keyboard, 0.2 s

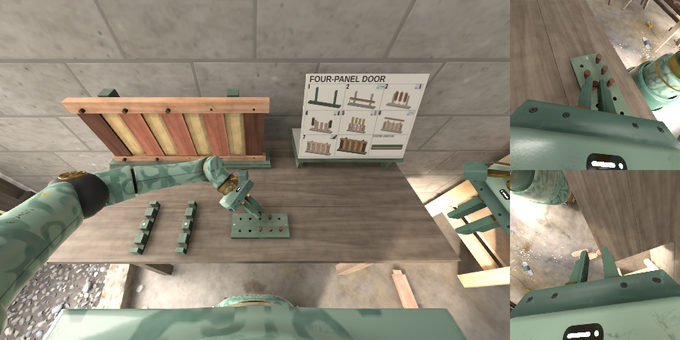R 437 358 144, 0 100 0, 19 0 98, 24. L 10 539 251, 70 59 -40, -50 1 -86, 11. Base. Head 0 51. Camera 605, 0 78 62, 100 0 0

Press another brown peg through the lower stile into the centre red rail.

L> a17 r9 w10 i5 e2 j2 x11
